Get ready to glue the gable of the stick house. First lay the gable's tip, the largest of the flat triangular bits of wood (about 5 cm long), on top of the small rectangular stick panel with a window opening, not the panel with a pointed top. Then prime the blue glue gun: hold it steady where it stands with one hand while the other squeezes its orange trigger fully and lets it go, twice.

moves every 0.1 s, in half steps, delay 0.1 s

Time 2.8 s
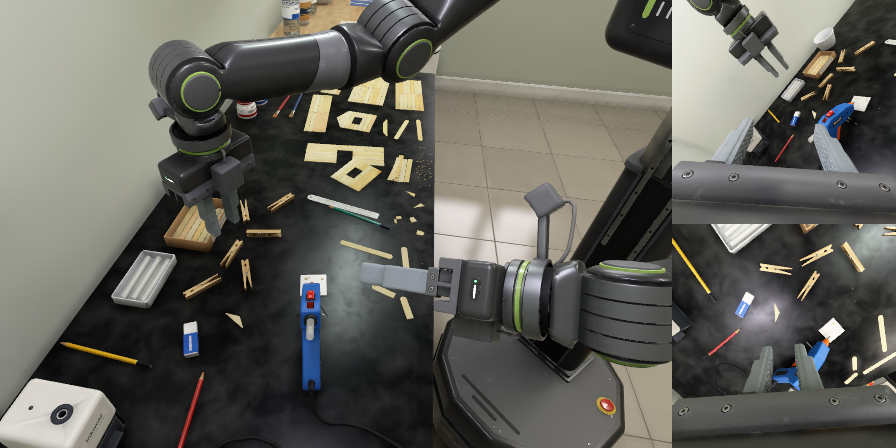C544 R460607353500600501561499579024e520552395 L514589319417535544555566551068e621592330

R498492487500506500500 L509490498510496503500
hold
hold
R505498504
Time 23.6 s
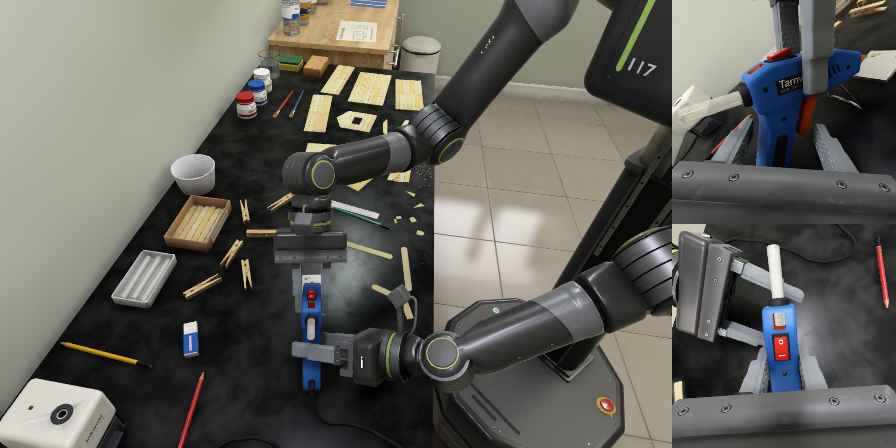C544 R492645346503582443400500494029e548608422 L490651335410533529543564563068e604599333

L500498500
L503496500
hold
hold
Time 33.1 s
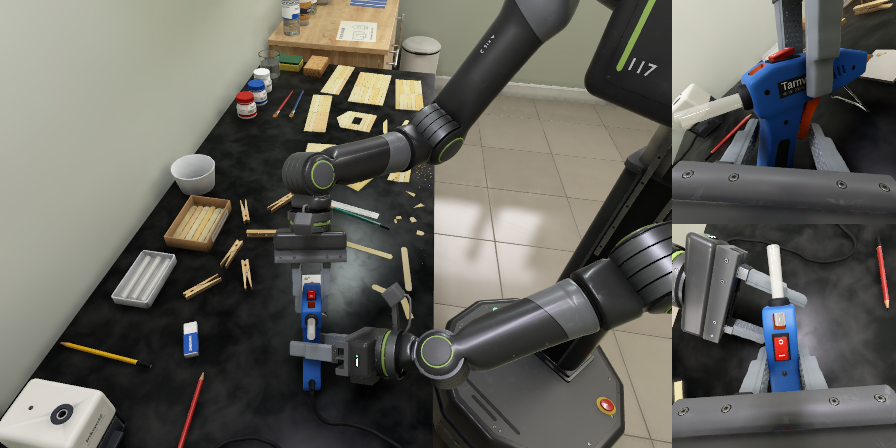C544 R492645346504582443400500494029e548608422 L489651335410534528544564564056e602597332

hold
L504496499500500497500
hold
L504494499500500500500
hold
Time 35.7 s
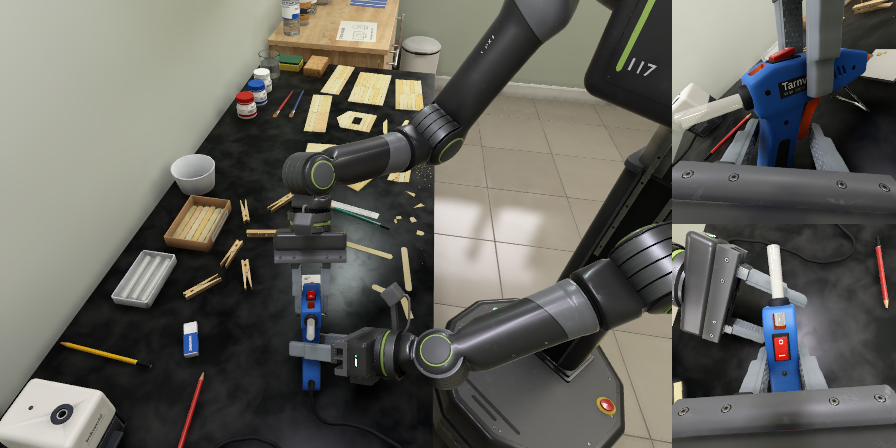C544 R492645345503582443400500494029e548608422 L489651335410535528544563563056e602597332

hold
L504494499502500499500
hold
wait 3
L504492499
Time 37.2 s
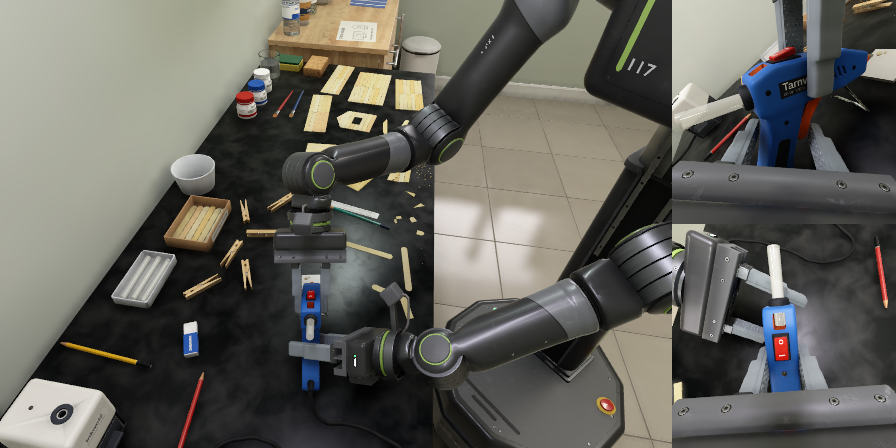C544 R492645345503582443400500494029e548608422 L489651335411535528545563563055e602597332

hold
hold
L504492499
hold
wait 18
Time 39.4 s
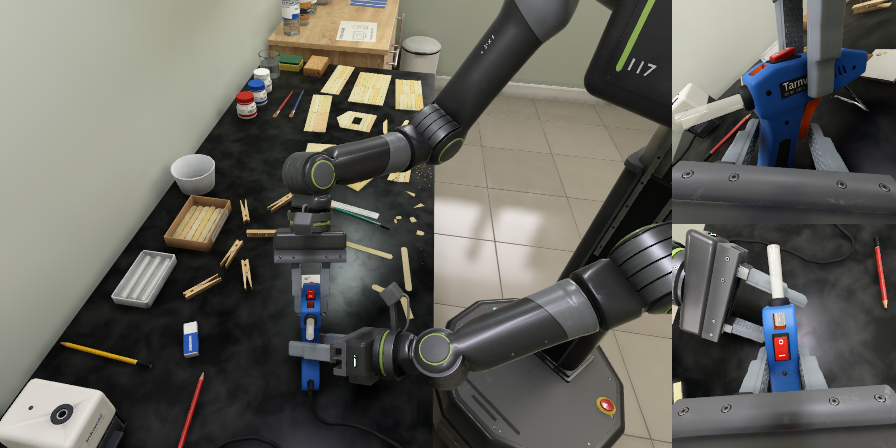C544 R492645345503582443400500494029e548608422 L489651335411535529545563563055e602597332

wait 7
L504494499502500499500
hold
hold
hold
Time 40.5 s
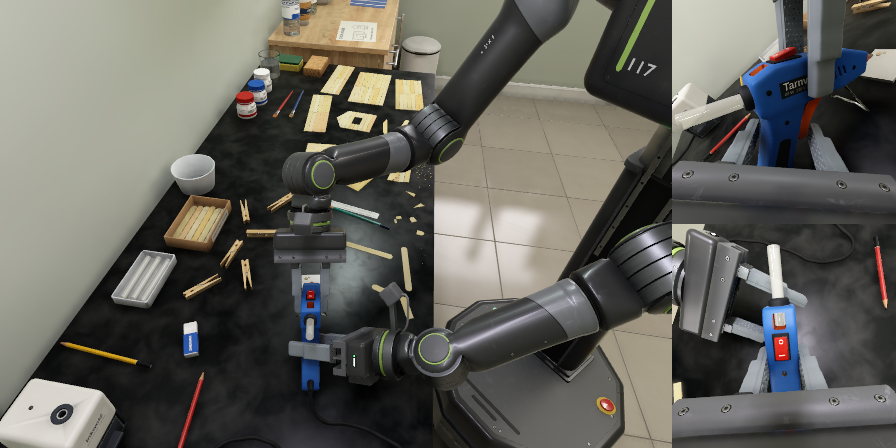C544 R492645345503582443400500494029e548608422 L489651335411536529546563563055e602597332

hold
hold
hold
hold
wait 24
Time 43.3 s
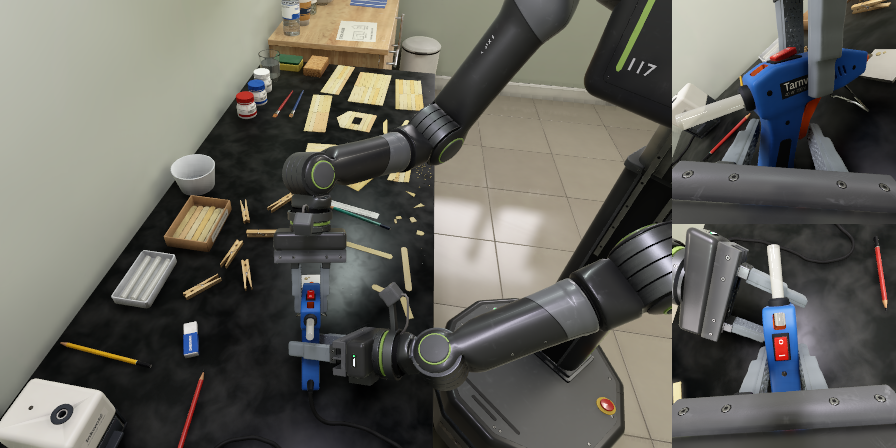C544 R492645346503582443400500494029e548608422 L489651334411536529546563563054e601597332

hold
hold
L504494499502500499500
hold
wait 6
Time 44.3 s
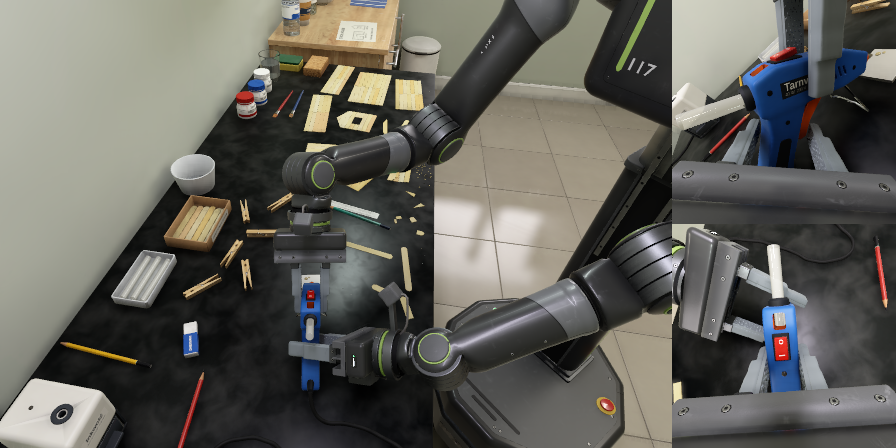C544 R492645346503582443400500494029e548608422 L489651334412537529547562563054e601597332

hold
hold
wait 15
L506494501503502500490
hold
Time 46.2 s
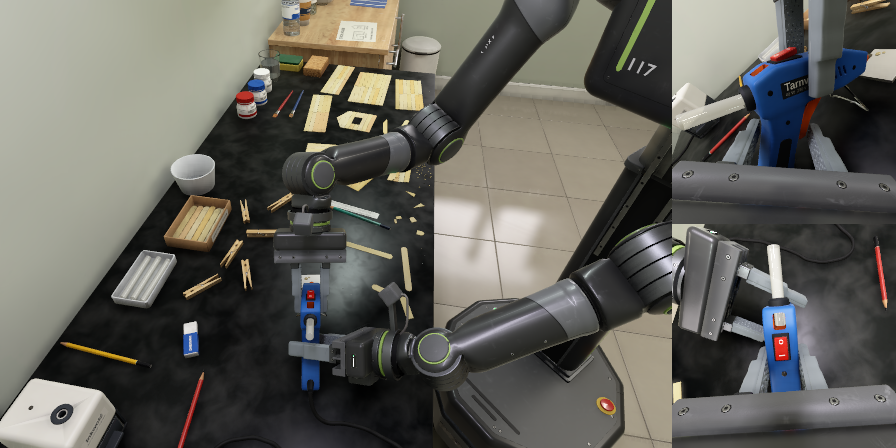C544 R492645346503582443400500494029e548608422 L489651334412537529547562563054e601596332

L504494499502500499500
hold
hold
hold
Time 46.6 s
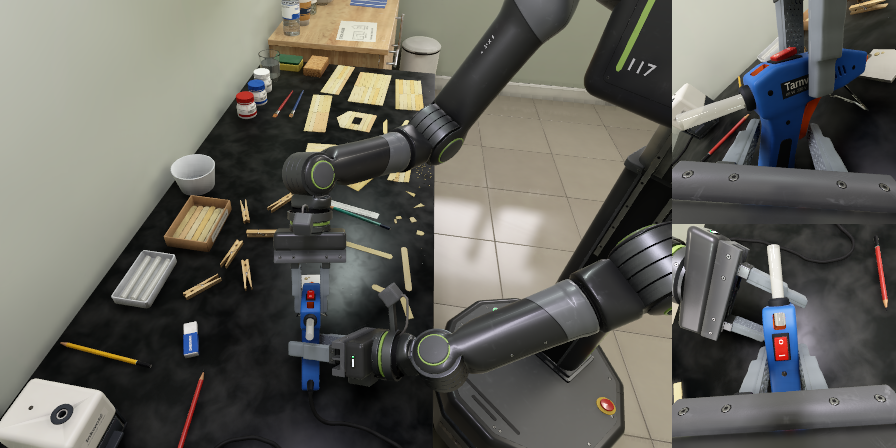C544 R492645345503582443400500494029e548608422 L489651334412537530547562562053e601596331

hold
hold
hold
hold
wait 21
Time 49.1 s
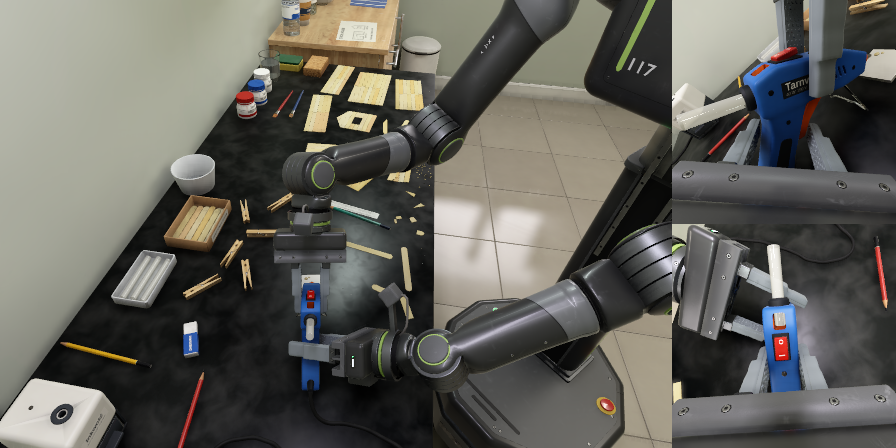C544 R492645345503582443400500494029e548608422 L489651334412537530547562562053e601596331

hold
hold
hold
L504494502502500499500
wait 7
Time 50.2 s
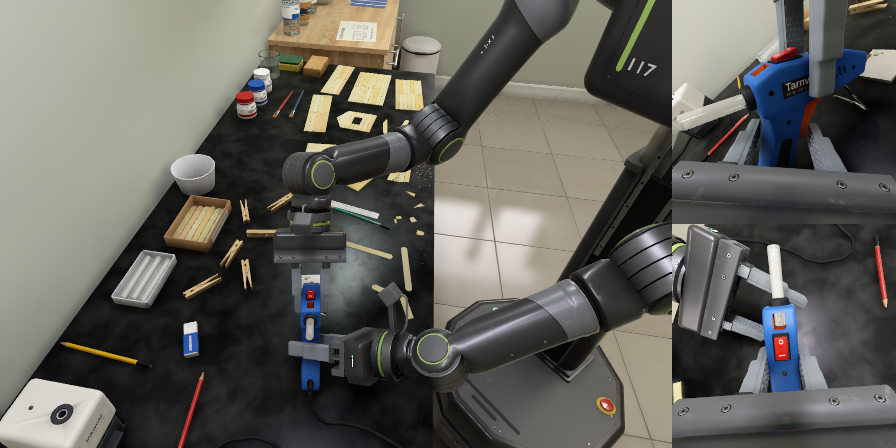C544 R492645346503582443400500494029e548608422 L489651335412537530548562562052e601596331

hold
hold
hold
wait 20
L506494501502500499500
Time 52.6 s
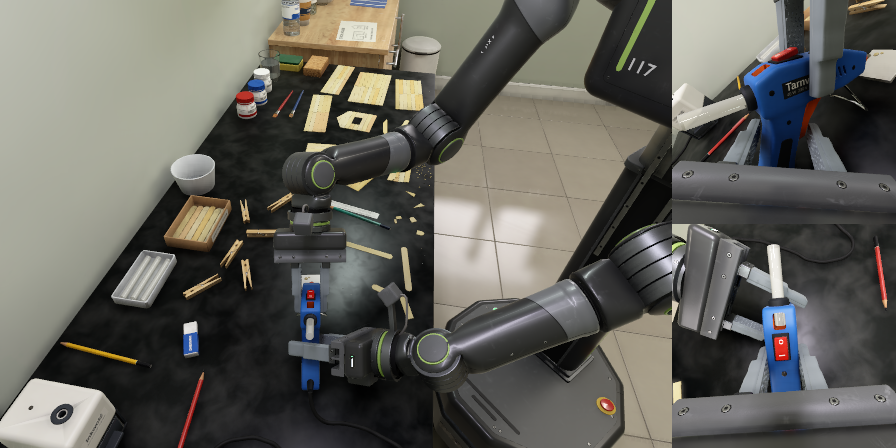C544 R492645346503582443400500494029e548608422 L489651335412537531548562562052e601596331

hold
hold
hold
hold
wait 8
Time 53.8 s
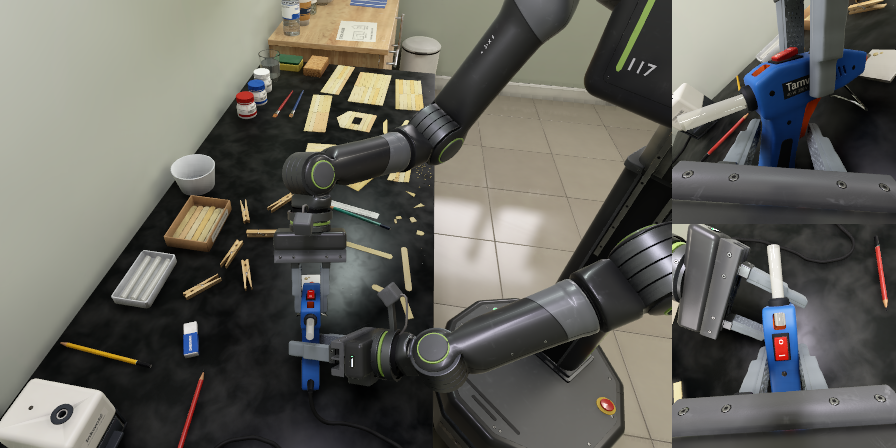C544 R492645346503582443400500494029e548608422 L489651334413538531549561562052e601596331

hold
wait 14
L504496502502502499500
hold
hold
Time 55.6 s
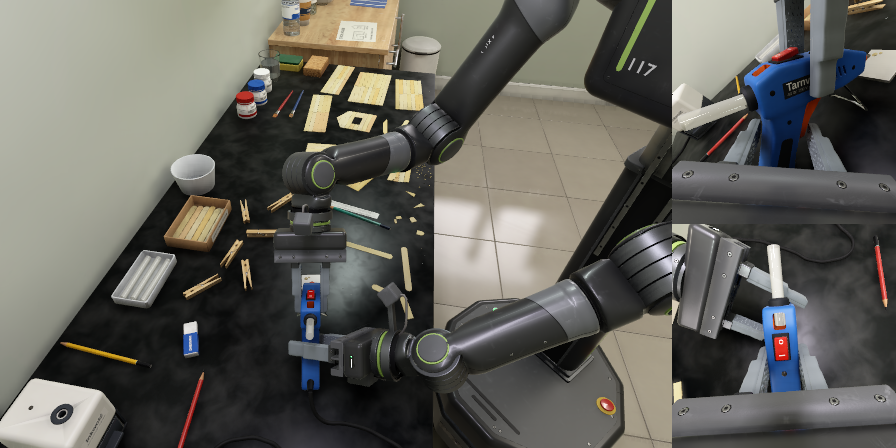C544 R492645346503582443400500495029e548608422 L489651335413538532549561562052e601596331

hold
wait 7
L506496501502500499490
hold
hold
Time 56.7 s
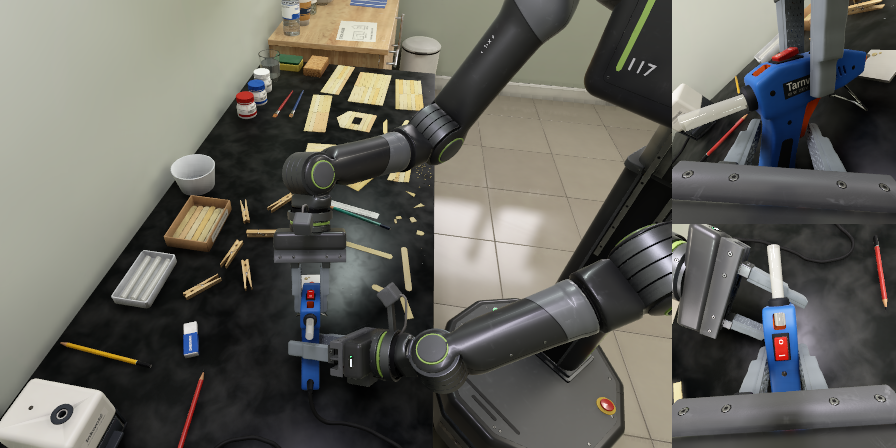C544 R492645346503582443400500495029e548608422 L489651335413538532550561562052e601596331

hold
hold
hold
hold
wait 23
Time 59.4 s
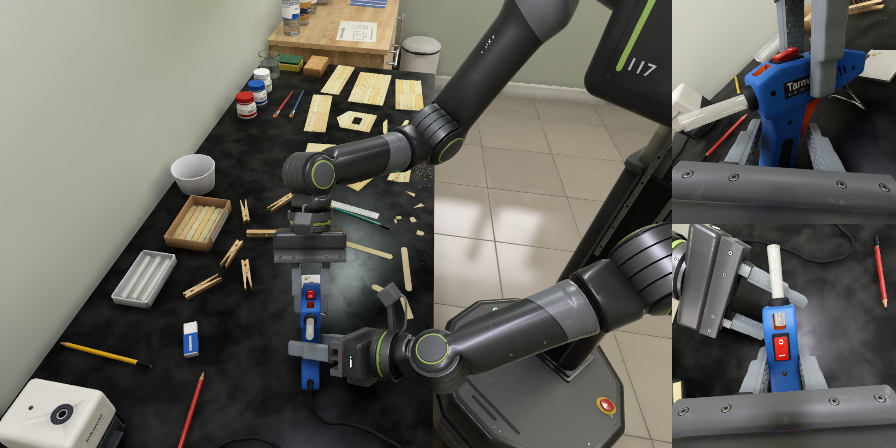C544 R492645346503582443400500494029e548608422 L489651334413539532550561562051e600596331

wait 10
L506496501502500499500
hold
hold
hold
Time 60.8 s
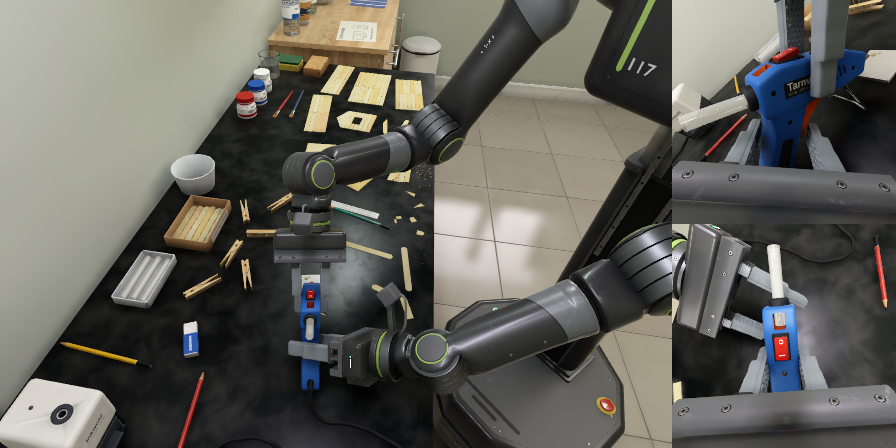C544 R492645346503582443400500495029e548608422 L489651334414539532550561562051e600596331

hold
hold
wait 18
L507496502502500499500
hold
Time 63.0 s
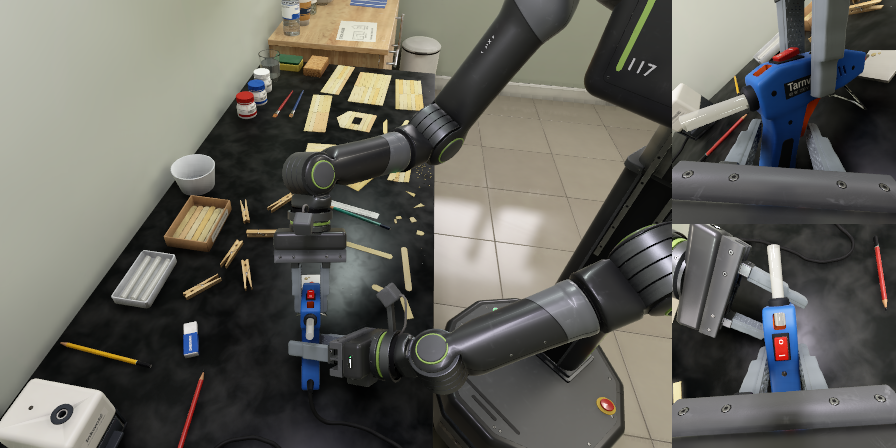C544 R492645346503582443400500494029e548608422 L489651334414539532550561562050e600596331

hold
L504496502
hold
hold
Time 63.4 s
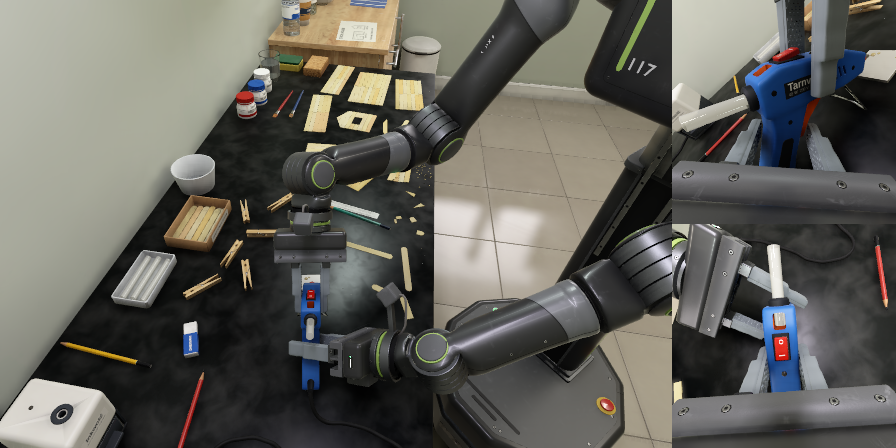C544 R492645346503582443400500495029e548608422 L489651335414539532551560562050e600596331

hold
hold
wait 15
L504496502502502499500
hold
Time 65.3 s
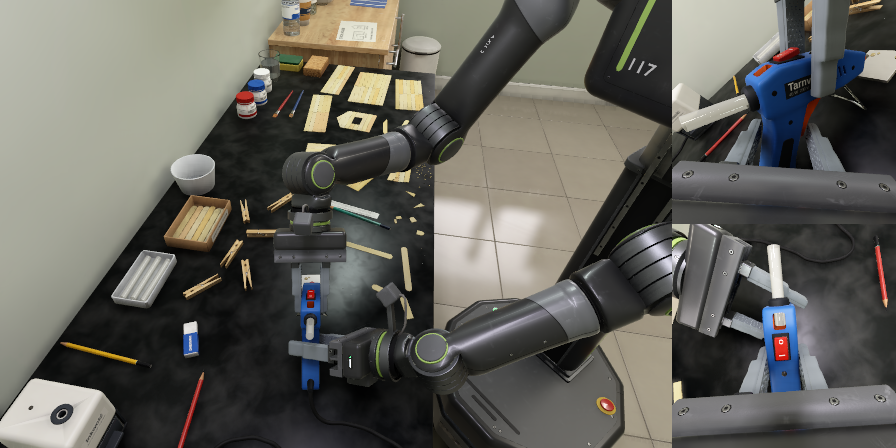C544 R492645346503582443400500495029e548608422 L489651335414539533551560561050e600595330

hold
hold
hold
hold
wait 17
